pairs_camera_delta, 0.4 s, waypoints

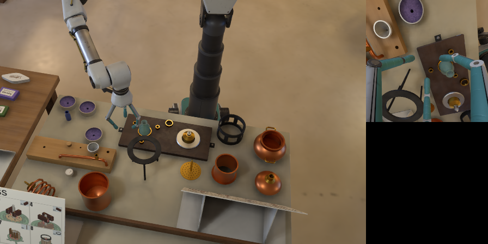R -243 4 1535, -5 61 79, 83 -42 37, 66, tips 0 -39 199, 34 20 199, -34 20 199. Base. Camera 1365, 6 -61 -79

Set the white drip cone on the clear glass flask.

position x=-135 y=+69 z=-38 rotation rx=-0.7 ry=+4.3 rz=+6.1 grip=+1 thumb thumb_x=+0 thumb_y=+1 thumb_z=+0 index index_x=+0 index_y=+0 index_z=+0 middle middle_x=+0 middle_y=+0 middle_z=+0 | base forward=+0 left=+0 turn_left=+0.0
